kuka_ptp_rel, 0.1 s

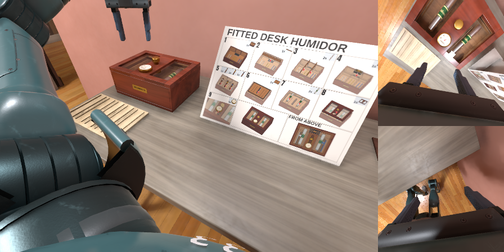R joints -5 121 36 124 -49 93 -133, 299 -280 233, 1 0 -100, 0 -100 0, 110. L joints 150 73 -128 69 -83 115 37, 379 577 249, 0 1 -100, 71 -71 0, 66. Torso joints 266. Base. Head 45 42. Camera 88 59 400, 53 53 -67, 71 -71 0

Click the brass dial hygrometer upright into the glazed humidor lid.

END
